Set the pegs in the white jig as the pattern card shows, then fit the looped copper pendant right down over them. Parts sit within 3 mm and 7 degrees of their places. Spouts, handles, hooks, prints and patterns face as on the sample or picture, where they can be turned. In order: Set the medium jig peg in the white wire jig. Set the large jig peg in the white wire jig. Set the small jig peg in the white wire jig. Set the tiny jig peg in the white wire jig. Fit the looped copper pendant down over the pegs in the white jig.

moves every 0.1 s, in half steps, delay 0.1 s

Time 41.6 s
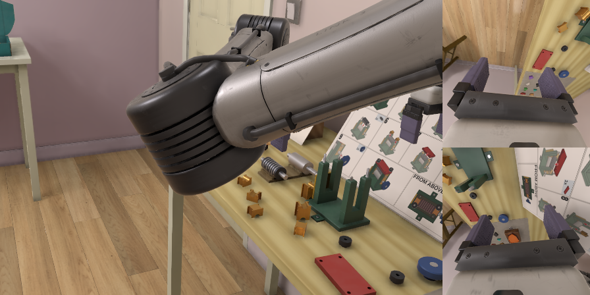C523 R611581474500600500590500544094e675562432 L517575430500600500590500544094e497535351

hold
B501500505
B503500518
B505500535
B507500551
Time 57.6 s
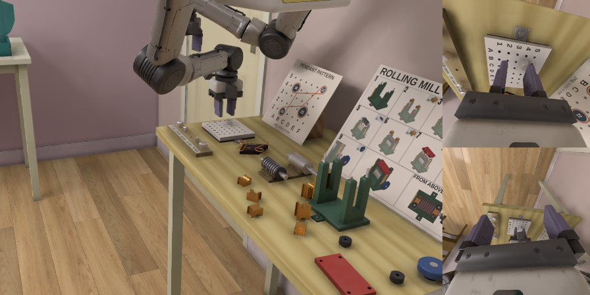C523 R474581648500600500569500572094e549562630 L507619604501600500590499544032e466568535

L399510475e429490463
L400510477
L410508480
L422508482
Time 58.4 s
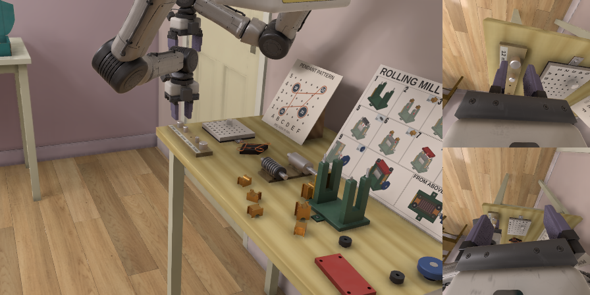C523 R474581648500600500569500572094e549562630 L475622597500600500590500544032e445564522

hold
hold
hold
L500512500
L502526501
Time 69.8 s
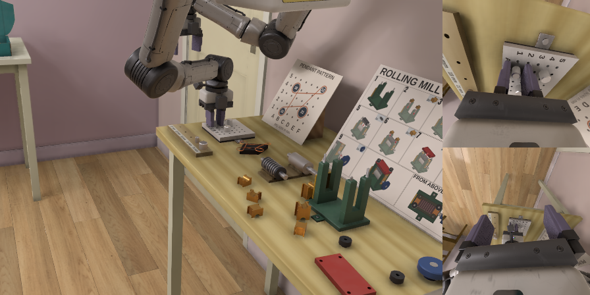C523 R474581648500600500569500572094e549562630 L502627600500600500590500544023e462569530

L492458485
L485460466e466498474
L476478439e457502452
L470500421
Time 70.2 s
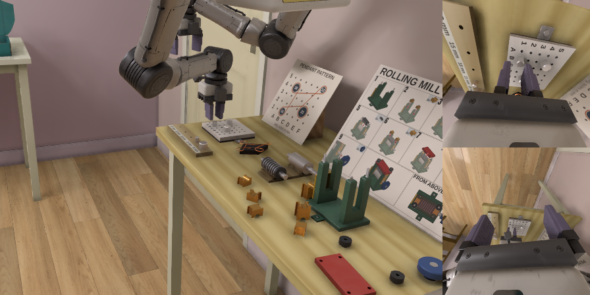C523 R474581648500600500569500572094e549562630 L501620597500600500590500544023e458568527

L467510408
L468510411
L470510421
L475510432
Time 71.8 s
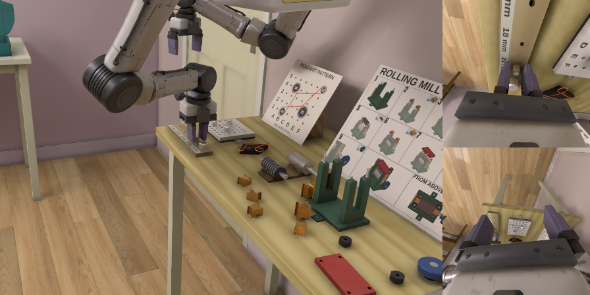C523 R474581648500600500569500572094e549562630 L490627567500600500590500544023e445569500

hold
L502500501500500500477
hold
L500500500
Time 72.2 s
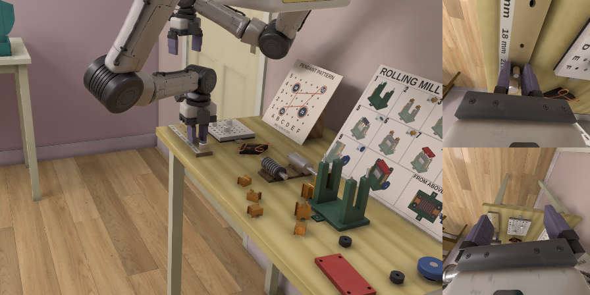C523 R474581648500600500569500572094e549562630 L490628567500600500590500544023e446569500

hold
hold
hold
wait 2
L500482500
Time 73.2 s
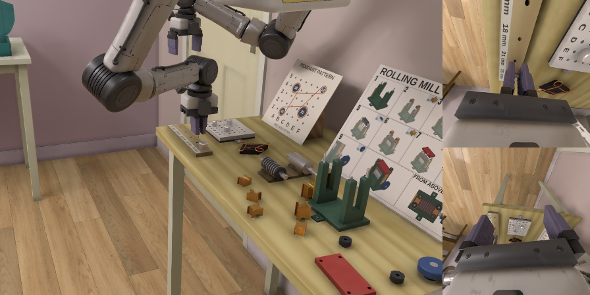C523 R474581648500600500569500572094e549562630 L491620568500600500590500544010e445569500

L572484549e546514565
L585500558
L586502560
L587502558
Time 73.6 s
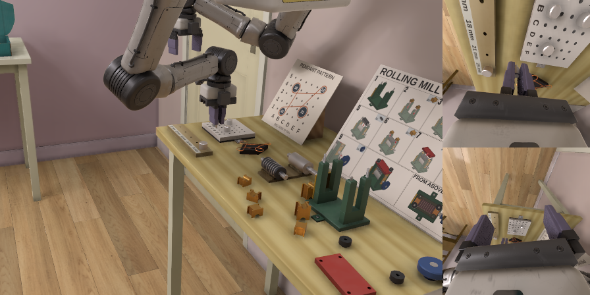C523 R474581648500600500569500572094e549562630 L505617578500600500590500544010e453571512

L587504558
L576508553
L561514543e553496546
L535524524e531498527
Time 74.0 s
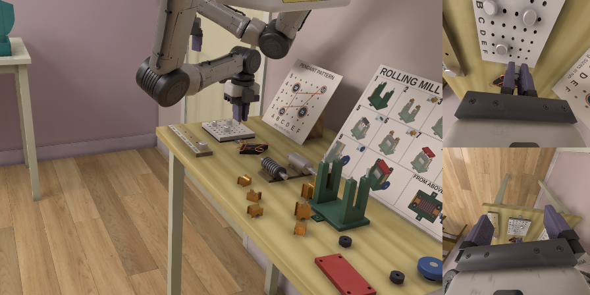C523 R474581648500600500569500572094e549562630 L523618590500600499590501544010e469573526

L513530509e514500507
L503522499
hold
hold
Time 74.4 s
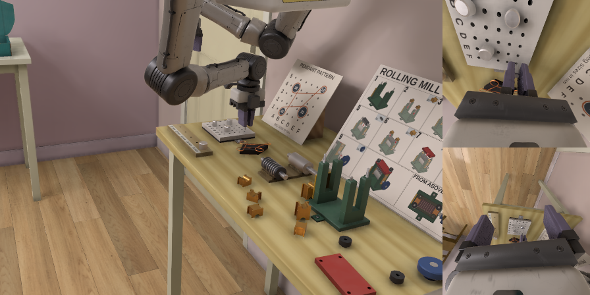C523 R474581648500600500569500572094e549562630 L526623592500600500590500544010e474572529

hold
L498500499
hold
L500502500
L500508500
L500514500
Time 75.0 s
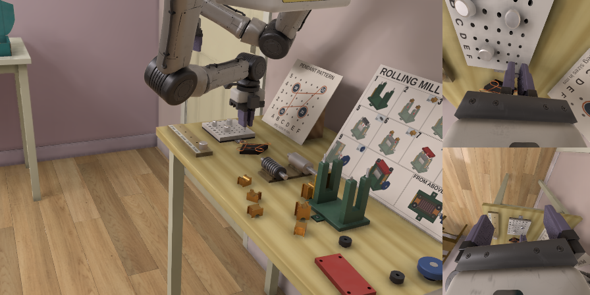C523 R474581648500600500569500572094e549562630 L526623592500600500590500544010e474572529

L500514500
L500514500
L500514500
L500510500
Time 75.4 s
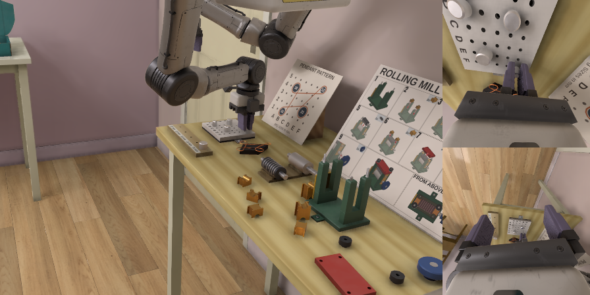C523 R474581648500600500569500572094e549562630 L526626592500600500590500544010e474573529

hold
L500502500
hold
hold
L500502500500500500510
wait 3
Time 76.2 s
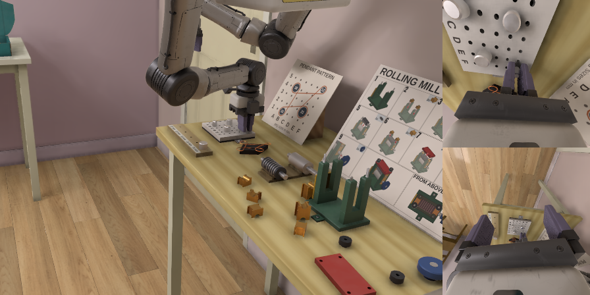C523 R474581648500600500569500572094e549562630 L526627592500600500590500544010e475573529

hold
hold
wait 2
L499486502
L500472500502500501513
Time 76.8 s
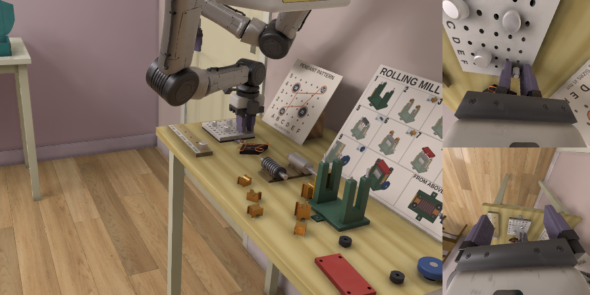C523 R474581648500600500569500572094e549562630 L526627592500600500590500544020e475573529

L498458490502498501500
L497458474500496500500
L495478451498492499500
L492504429500486500500e479516443
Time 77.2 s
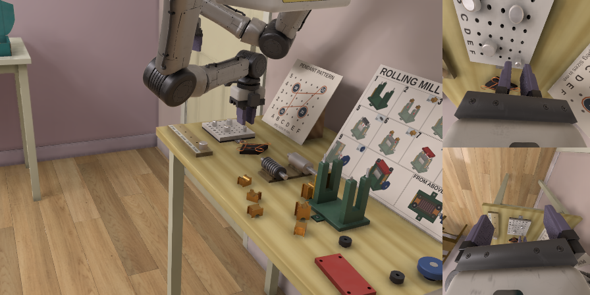C523 R474581648500600500569500572094e549562630 L525620590500600501589500545020e473573527

L492516425500486500500
L492516434500488500500
L494512453500492500500
L498510468500494500500
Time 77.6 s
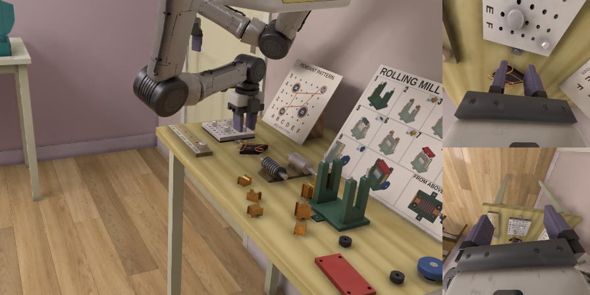C523 R474581648500600500569500572094e549562630 L524621576500600501585500553033e469576515

L499504484
hold
hold
hold
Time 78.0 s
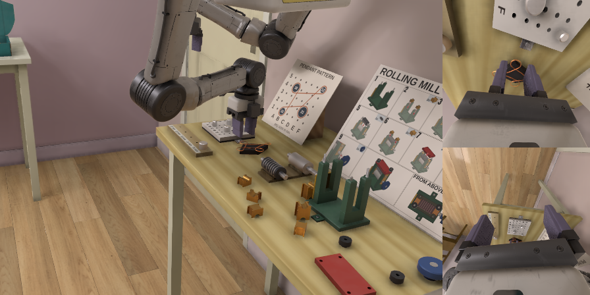C523 R474581648500600500569500572094e549562630 L523622571500600501583500556033e468577510

L499512502
L499522502
L499526502
L500522500
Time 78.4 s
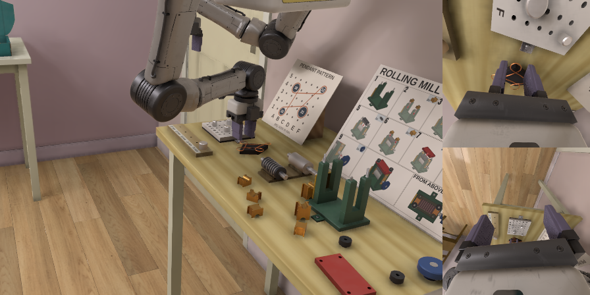C523 R474581648500600500569500572094e549562630 L523625571500600501583500555033e469577510

L498520499
L498516499
L499510502
hold
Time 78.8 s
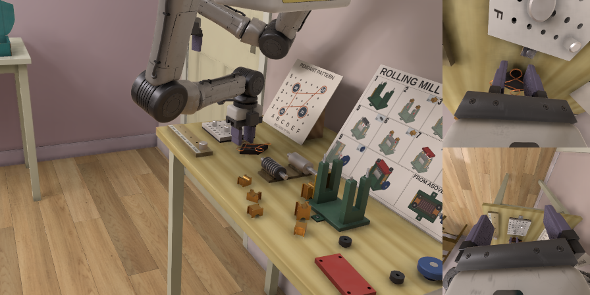C523 R474581648500600500569500572094e549562630 L523629571500600501583500555033e469577510

hold
L500502500500500500494
hold
hold
L500502500499500502494
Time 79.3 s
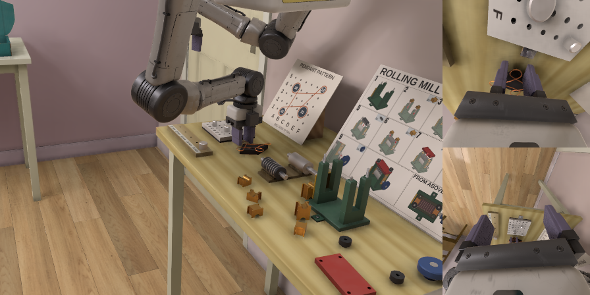C523 R474581648500600500569500572094e549562630 L523629571500600500583500555029e469577510

hold
L504502502500500500494
hold
L500502500500500500494
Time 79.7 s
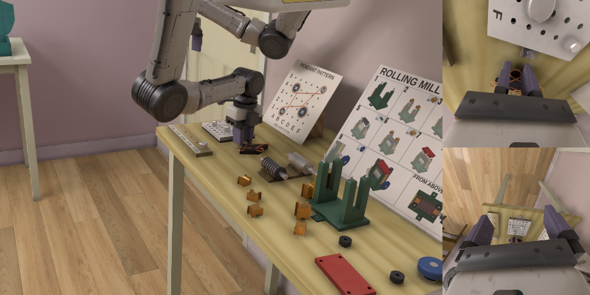C523 R474581648500600500569500572094e549562630 L523629571500600500584500555022e469577510

hold
L500502500500500500494
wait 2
L500484500
L499468502
L499454506500502500500e489494513
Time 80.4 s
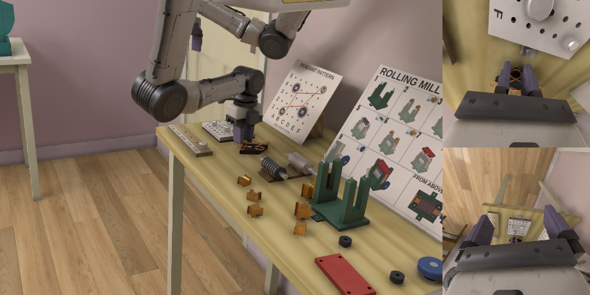C523 R474581648500600500569500572094e549562630 L523627571500600500584500555022e469577510

L497452514500506500500
L493464528500518500500
L490486539500530500500
L487498549500536500500
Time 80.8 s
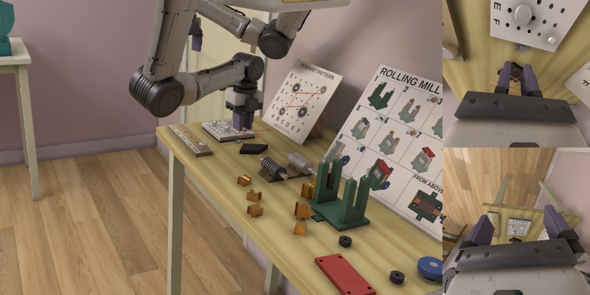C523 R474581648500600500569500572094e549562630 L522619575500600500588500547022e467576514

L488500552500536500500
L487500554500536500500
L487502554500536500500
L487502554500536500500
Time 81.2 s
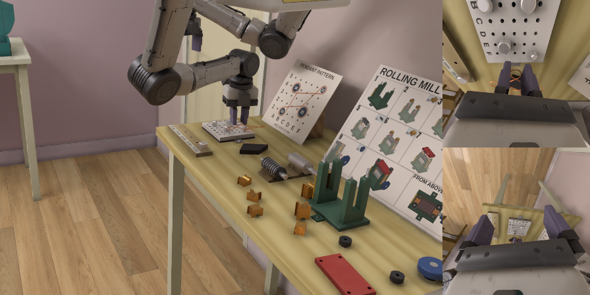C523 R474581648500600500569500572094e549562630 L519619586500600500598500522022e464572525

L488500552500536500500
L486500551500538500500
L488502552500538500500e491470551
L488502552500536500500
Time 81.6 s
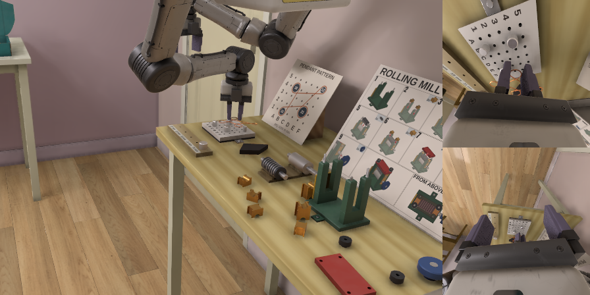C523 R474581648500600500569500572094e549562630 L516619597500600500600500495022e463567535

L486502551500534500500
L490510538501526498500
L493518523500516500500
L497514510500508500500
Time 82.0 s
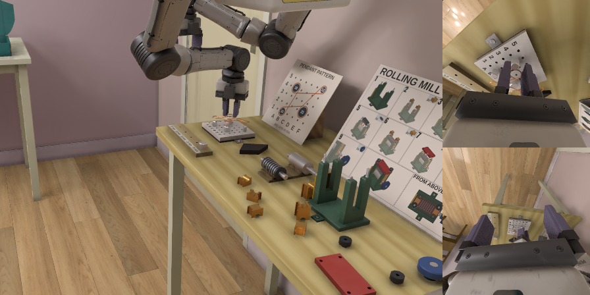C523 R474581648500600500569500572094e549562630 L514621607500600500596500474022e462561544

hold
hold
hold
L501504498500502500500
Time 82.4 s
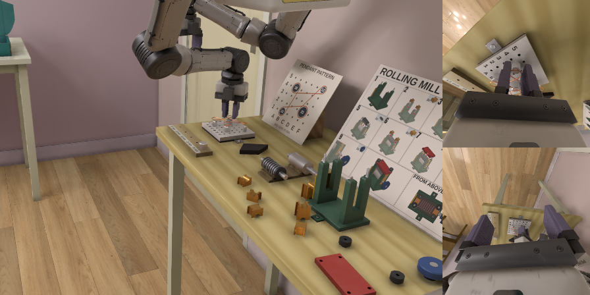C523 R474581648500600500569500572094e549562630 L514622607500600500596500471022e463561545

L503510499500504500500
L502514501500504500500
L500514500
L500514500
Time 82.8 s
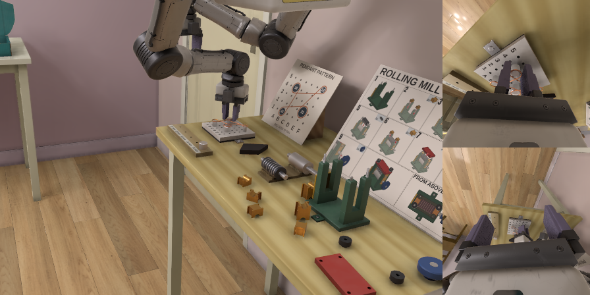C523 R474581648500600500569500572094e549562630 L514624607500600500595500469022e464561545

L500514500
L500514500
L500514500
hold
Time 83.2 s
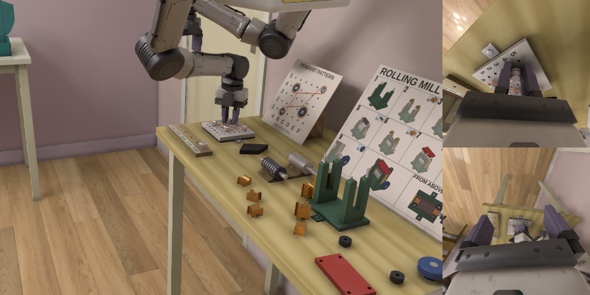C523 R474581648500600500569500572094e549562630 L514627607500600500595500469022e465562545

hold
L500500500
hold
L500500500500500500510
L500500500
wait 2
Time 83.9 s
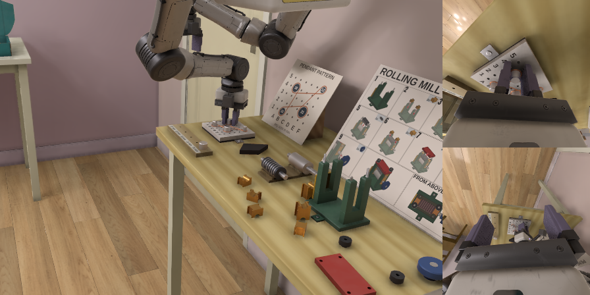C523 R474581648500600500569500572094e549562630 L514628607500600500595500469022e465562545

hold
hold
L500498500
L500486500
L500472500
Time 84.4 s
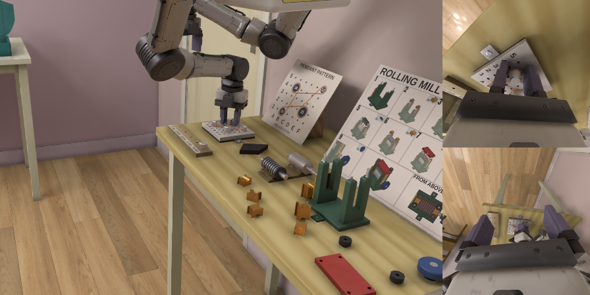C523 R474581648500600500569500572094e549562630 L514628607500600500595500469032e465562545

L499454497
L495442491
L488436474
L484438456e451494478
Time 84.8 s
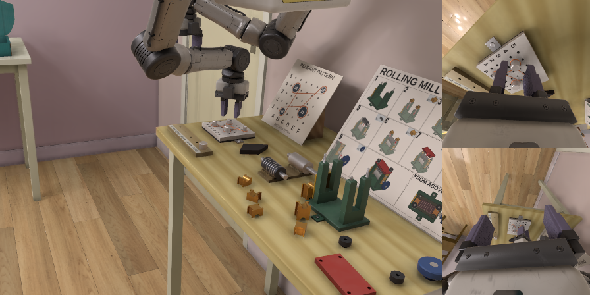C523 R474581648500600500569500572094e549562630 L514619607500600500595500469032e462561545

L482450446e451496474
L483462449
L486474460
L491482473
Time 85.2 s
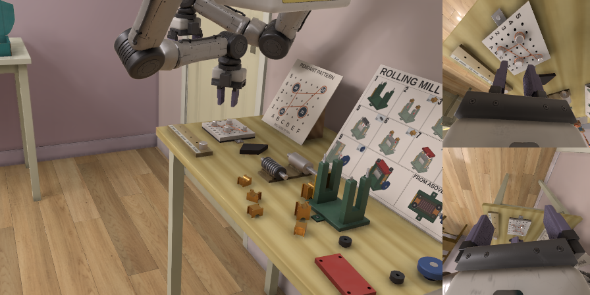C523 R474581648500600500569500572094e549562630 L511608597500600500595500469032e452560539

L495490487
hold
hold
hold
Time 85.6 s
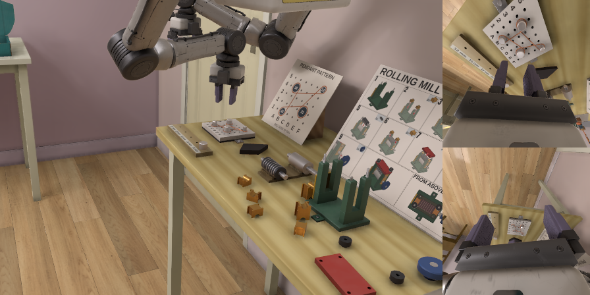C523 R474581648500600500569500572094e549562630 L509605593500600500595500469032e450560537

hold
hold
hold
hold
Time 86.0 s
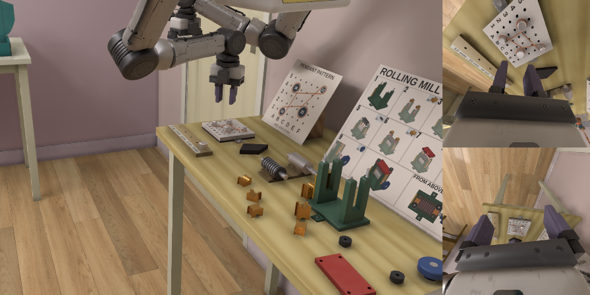C523 R474581648500600500569500572094e549562630 L509606593500600500595500469032e450560537

hold
hold
hold
hold
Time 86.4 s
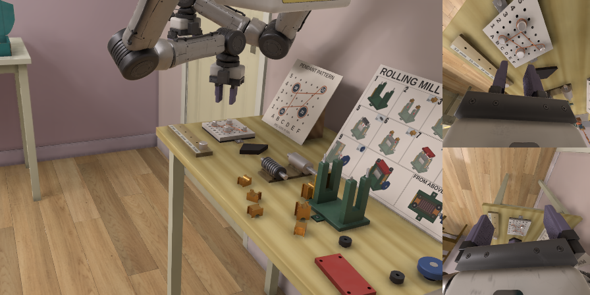C523 R474581648500600500569500572094e549562630 L509606593500600500595500469032e450560537

done
